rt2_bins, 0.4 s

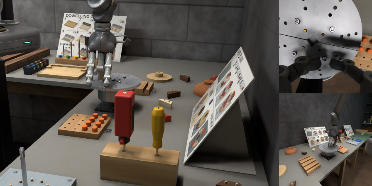R 426 229 129, 2 -2 -100, 57 -82 3, 15, tips 0 -20 158, 30 124 158, 0 18 160, -30 123 158. Camera 1241 -630 478, -57 76 -33, 80 61 3

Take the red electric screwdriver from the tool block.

0 128 128 160 128 128 128 230 128 128 128 128 128 128 128 128 128 128 130 126
